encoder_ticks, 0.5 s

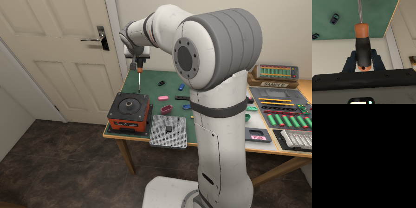R joints -36 22 90 -30 38 48, 633 331 196, 61 7 -79, -11 99 0, 33. Torso joints 352. Base. Head 8 48. Camera 2 161 579, 66 9 -74, 14 -99 0
1640,2295,3077,1712,2478,2598,33,352,0,0,2048,2139,2594

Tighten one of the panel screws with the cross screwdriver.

1597,2283,3050,1801,2625,2604,31,352,0,0,2048,2139,2594
